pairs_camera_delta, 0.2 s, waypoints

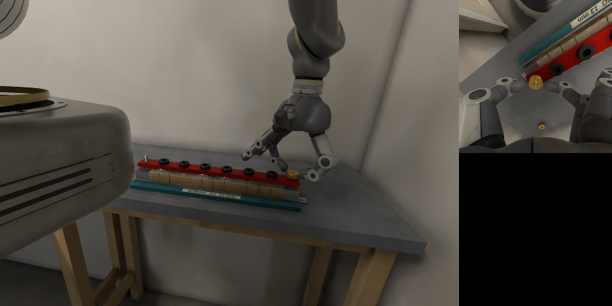R 148 46 481, -5 94 33, -69 -27 67, 31, tips 0 -28 158, 30 123 159, 0 26 160, -30 125 157. Base. Camera 268, 5 -94 -33

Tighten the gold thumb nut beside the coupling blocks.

position x=+0 y=+0 z=+0 rotation rx=-0.1 ry=+2.5 rz=+0.9 grip=-12 thumb thumb_x=+0 thumb_y=+5 thumb_z=+0 index index_x=+0 index_y=+1 index_z=-1 middle middle_x=+0 middle_y=-6 middle_z=-1 ring ring_x=+0 ring_y=-1 ring_z=+1 | base forward=+0 left=+0 turn_left=+0.0
